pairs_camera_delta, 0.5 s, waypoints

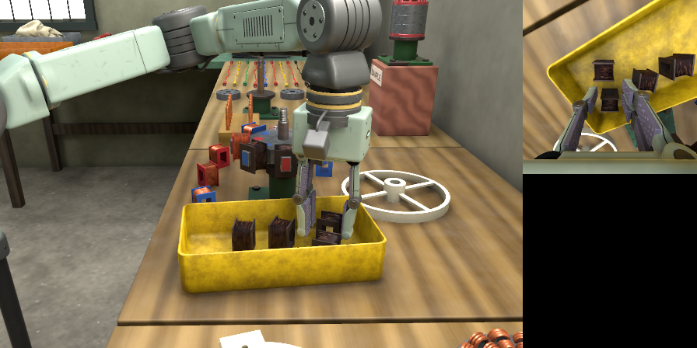R 84 60 586, 1 92 38, -93 -14 35, 40. Base. Camera 328, -1 -92 -38

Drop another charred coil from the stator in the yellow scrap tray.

position x=-23 y=-100 z=-14 rotation rx=-0.1 ry=-13.1 rz=-5.6 | base forward=+0 left=+0 turn_left=+0.0
